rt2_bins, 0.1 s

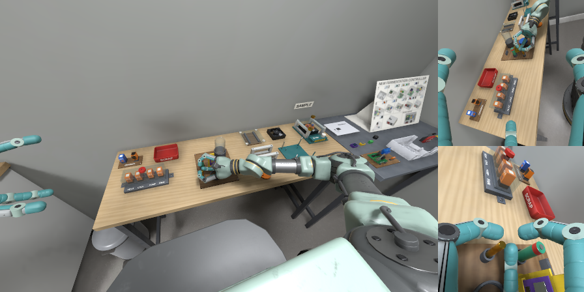R 498 -66 68, 48 81 -33, 87 -47 9, 20, tips 0 -19 132, 16 9 132, -15 9 132. L 378 277 323, 33 -85 -42, -91 -41 9, 142, tips 0 82 147, 71 -41 147, -71 -41 147. Base. Camera 102 -25 583, 68 -23 -70, -31 -95 0

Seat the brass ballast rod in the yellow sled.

0 128 127 132 124 132 127 216 128 128 128 128 128 128 127 129 129 128 128 128 128 128 128 0 128 128 128 128 128 128 128 128 128 128 128 128
